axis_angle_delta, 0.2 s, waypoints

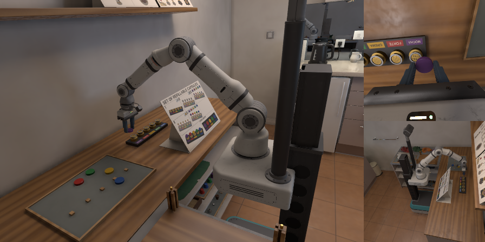R 694 73 105, 12 1 -99, 3 100 1, 40. Base. Camera -135 900 625, 47 -79 -40, -87 -48 -8

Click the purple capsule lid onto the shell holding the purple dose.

position: 0.4 -2.5 -0.9; rotation: -0.99 -0.10 -0.05 0.2; gripper: 3.0
